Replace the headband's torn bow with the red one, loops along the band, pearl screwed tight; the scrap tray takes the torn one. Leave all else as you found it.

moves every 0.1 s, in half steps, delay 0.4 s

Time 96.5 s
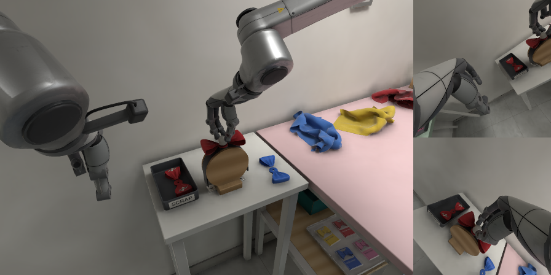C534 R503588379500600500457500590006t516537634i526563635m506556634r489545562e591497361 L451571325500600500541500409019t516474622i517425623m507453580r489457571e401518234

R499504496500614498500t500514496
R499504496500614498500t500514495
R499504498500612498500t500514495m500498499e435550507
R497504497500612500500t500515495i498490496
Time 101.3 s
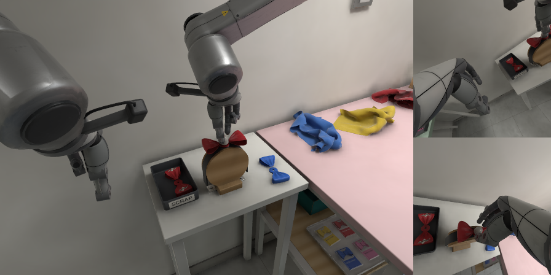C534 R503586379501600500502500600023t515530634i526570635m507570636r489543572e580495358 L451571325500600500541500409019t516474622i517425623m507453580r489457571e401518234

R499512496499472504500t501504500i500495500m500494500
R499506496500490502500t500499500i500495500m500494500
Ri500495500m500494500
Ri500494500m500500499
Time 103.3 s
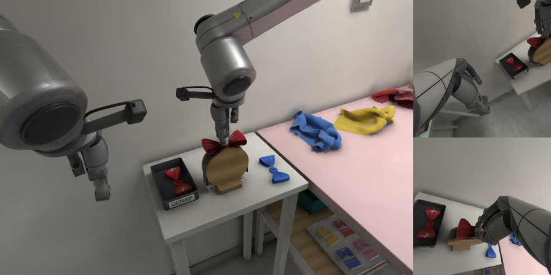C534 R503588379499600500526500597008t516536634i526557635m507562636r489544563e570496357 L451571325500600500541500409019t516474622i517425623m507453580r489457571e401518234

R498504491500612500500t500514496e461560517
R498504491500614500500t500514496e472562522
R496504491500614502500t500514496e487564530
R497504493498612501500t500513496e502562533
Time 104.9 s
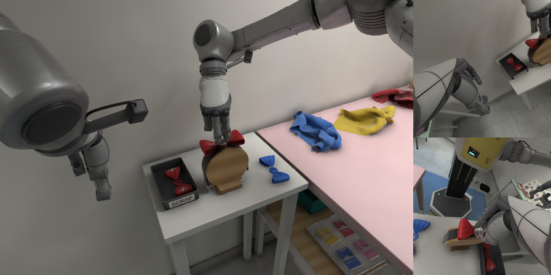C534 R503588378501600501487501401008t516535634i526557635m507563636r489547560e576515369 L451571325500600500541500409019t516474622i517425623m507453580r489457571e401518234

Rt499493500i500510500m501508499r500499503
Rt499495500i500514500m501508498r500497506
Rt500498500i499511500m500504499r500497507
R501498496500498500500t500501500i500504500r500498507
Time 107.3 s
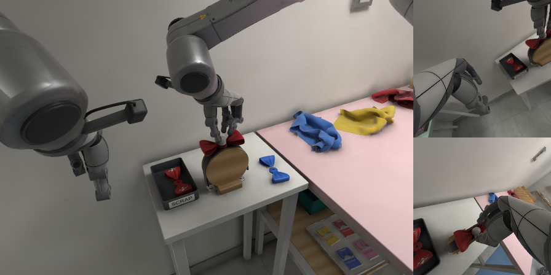C534 R503587379501600500533500594024t515530634i526571635m507571635r489543571e570496357 L451571325500600500541500409019t516474622i517425623m507453580r489457571e401518234

R501508496501414502500t501504500i500497500m500495500
R500512498501446502500
R499510496500472502500t501504500i500497500m500495500
R497506495t501503500i500497500m500495500
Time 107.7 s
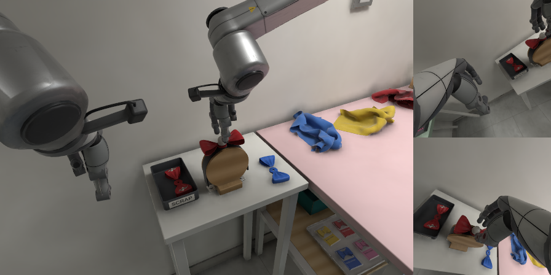C534 R503587379502600500453501588024t515531634i526571635m507571635r489543571e592499362 L451571325500600500541500409019t516474622i517425623m507453580r489457571e401518234

Rt500503500i500497500m500495500
Rt500503500i500497500m500495500
Rt500501500i500497500m500495500
Rt500498500i499501500m500495500
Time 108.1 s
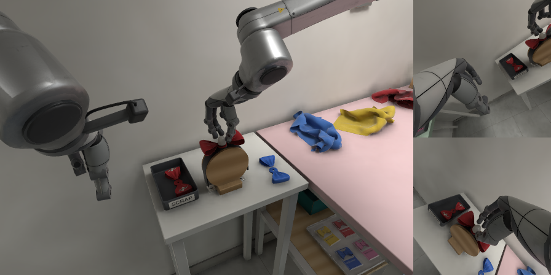C534 R503588379501600501432500573015t516535634i526568635m507565635r489543571e599503364 L451571325500600500541500409019t516474622i517425623m507453580r489457571e401518234

Rt500501500i499500500m500497500
Rt501507498i499498499m500499498
Rt501512497i499495499m500497497r500500497
R499502496500508500500t501509498
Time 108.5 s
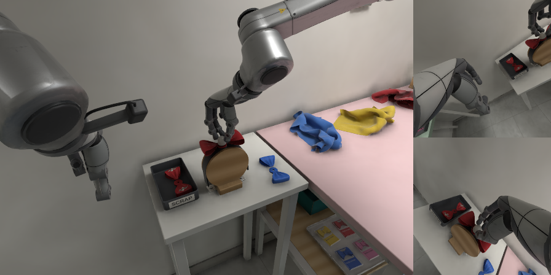C534 R503588379500600501432500573010t516536634i526565635m507559636r489543571e599503364 L451571325500600500541500409019t516474622i517425623m507453580r489457571e401518234

R499502494500544500500t500505499i500496499m500499500r500500497
R499502494500586500500t500505498i499494498r500500497e421476487
R497502493500608500500t500507498r500500497
R496502493500612498500t500509497i499494498m500498499r500501497e389488482
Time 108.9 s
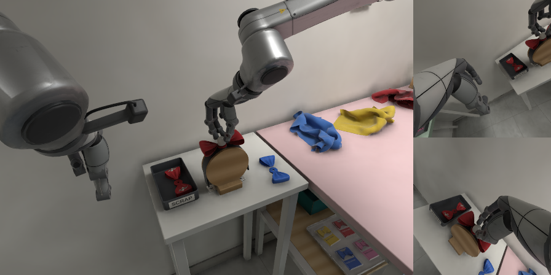C534 R503588379500600501432500574006t517539634i525566635m507556634r489544569e599503364 L451571325500600500541500409019t516474622i517425623m507453580r489457571e401518234

R497502495500612498500t500510497i499493498r500501497
R497502495502612499500t500512496m500497498r500501497
R497502497502612499500t501514495i498493498r500501497
R497502497500612498500t501514495e418540497
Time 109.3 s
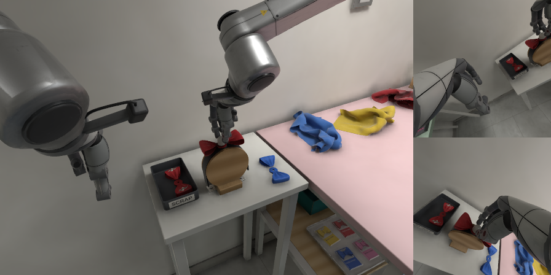C534 R503588378499600499496501600006t517538634i526565635m507555634r489544565e580497360 L451571325500600500541500409019t516474622i517425623m507453580r489457571e401518234

R496502499500614498500t501515495i499494498r500501498
R498502501500614498500t501515495r500501499
R498502501500612500500t501515495r500501499
R499502504500612500500t501515495
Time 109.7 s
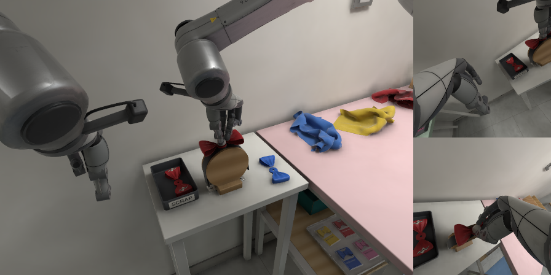C534 R503588378499600500561500579006t516538634i525564635m507555633r489545562e561500357 L451571325500600500541500409019t516474622i517425623m507453580r489457571e401518234

R499502504502614500500t501515495e485562527
R501502504502614500500t501515495m499496497
R501502504500612500500t501514495
R503502505500612502500t500513496i498492498m499494497
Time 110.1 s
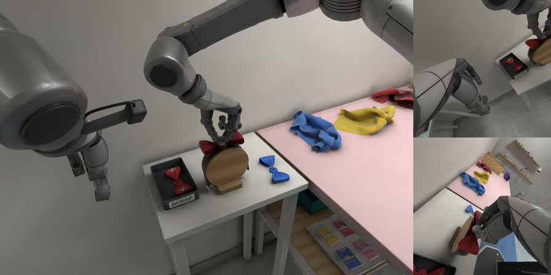C534 R502588378500600500600500500006t516538634i526564635m507556634r489546560e553510359 L451571325500600500541500409019t516474622i517425623m507453580r489457571e401518234

R501504502500612502500t500510497i498490497m500499500e549534534
R502504500500614502500t500510497
R502504499500614502500t500510497
R502504499500606502500t500508498i499492498
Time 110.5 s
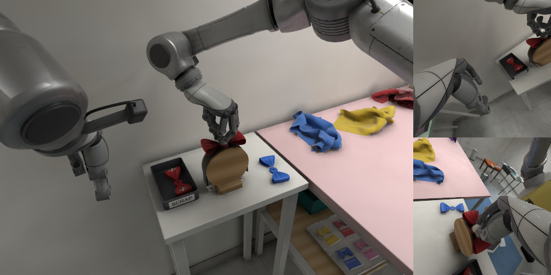C534 R502588379501600500576500435002t517541633i526566635m506552631r489546560e557518365 L451571325500600500541500409019t516474622i517425623m507453580r489457571e401518234

R503502497500568502500t500503499i499498499
R501502496500526502500t500501500i500501500
R499504496t500500499i500502500m500501500
Rm500502500
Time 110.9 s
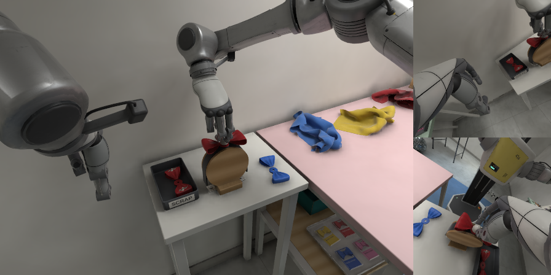C534 R502588379501600501506501400002t517540634i526565635m506552631r489546560e573517370 L451571325500600500541500409019t516474622i517425623m507453580r489457571e401518234

Rt500500499i500502500m500502500
Rt500498500i500503500m500504500
Rt499493501i500506500m500510502r500499503
Rt499492501i500504500m500514503r500499506
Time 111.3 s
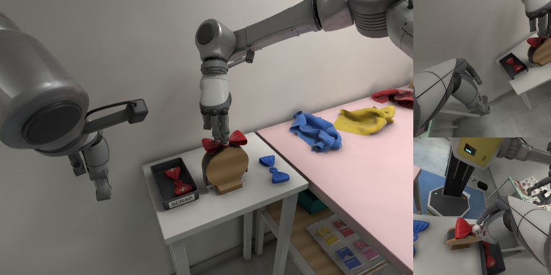C534 R502588379501600501486501401005t517538634i526567635m506552631r489546560e577517370 L451571325500600500541500409019t516474622i517425623m507453580r489457571e401518234

R499500496500502500500i500501500m501512503r500499507
Rt500498500m501507502r500499506
R499500496500500500500i500498500r500499505
R501500496500496500500t500501500m500502500r500499504
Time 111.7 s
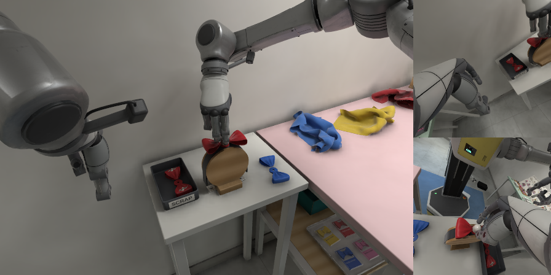C534 R502588379501600500486500401019t516532634i526573635m506563633r489545563e577517370 L451571325500600500541500409019t516474622i517425623m507453580r489457571e401518234

R501494494500484500500m500501500r500499502
R501488494500466500500
R501490494500432500500e432518490
R499498494500402498500e410520483
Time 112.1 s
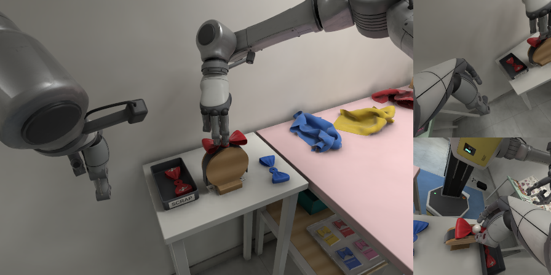C534 R502588379500600500487500401024t515530634i526571635m507570635r489544570e577517370 L451571325500600500541500409019t516474622i517425623m507453580r489457571e401518234

R497500493500386498500
R497500495500384498500
R499500496500384498500
R501500496503384497500e452482470
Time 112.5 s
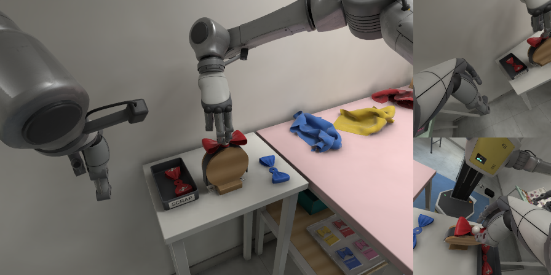C534 R503586379499600500530500405023t515531634i526571635m507570635r489544571e567517368 L451571325500600500541500409019t516474622i517425623m507453580r489457571e401518234

R501500494503384497500
R499500494503384497500
R499500496500384498500e509460481
R499500498500384498500
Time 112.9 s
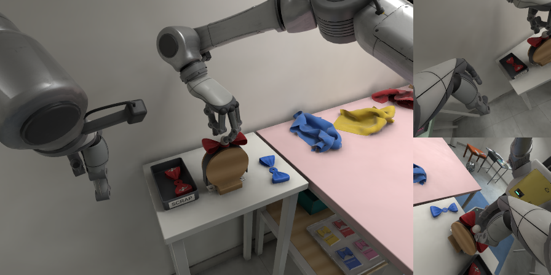C534 R503586379499600499586501449023t515531634i526571635m507570635r489544571e555514362 L451571325500600500541500409019t516474622i517425623m507453580r489457571e401518234

R499498496502384499500
R499498496502384500500
R499500496500384500500
R501500496500382500500e590484517
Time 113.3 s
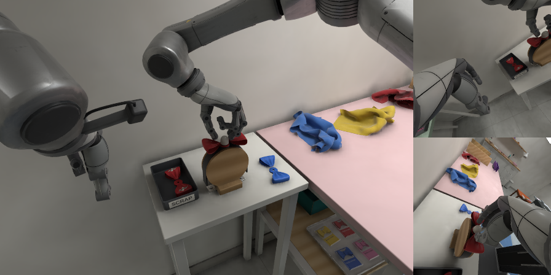C534 R503587379500600499592500539023t515531634i526571635m507570635r489544571e557504357 L451571325500600500541500409019t516474622i517425623m507453580r489457571e401518234

R499500496500384500500
R499498496500384500500
R499500496500384502500
R501502496500388502500t500501500i500498500m500499500e622542533
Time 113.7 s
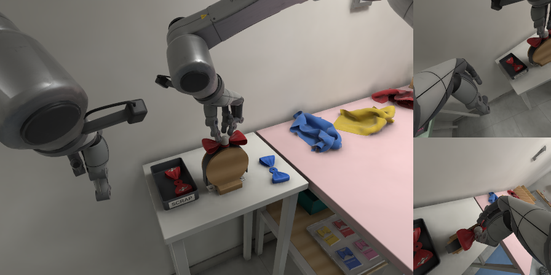C534 R503587379501600499533500595023t515531634i526571635m507570635r489544571e571497358 L451571325500600500541500409019t516474622i517425623m507453580r489457571e401518234

R500508498501414502500t501504500i500495500m500495500
R500512498501446504500i500495500
R499512496499472504500t501504500i499494500m500495500
Rt500499500i499494500m500495500
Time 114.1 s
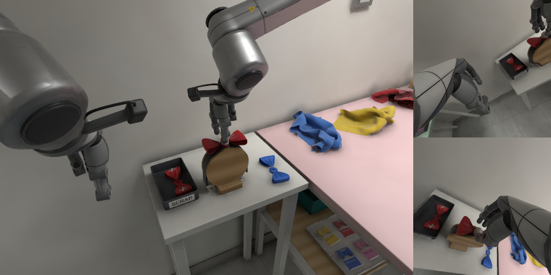C534 R503586379502600500462501592023t515531634i526571635m507570635r489544571e593500363 L451571325500600500541500409019t516474622i517425623m507453580r489457571e401518234

Ri500494500m500495500
Ri500494500m500495500
Ri500494500m500501500
R499502496t500503499i500499499m500499499
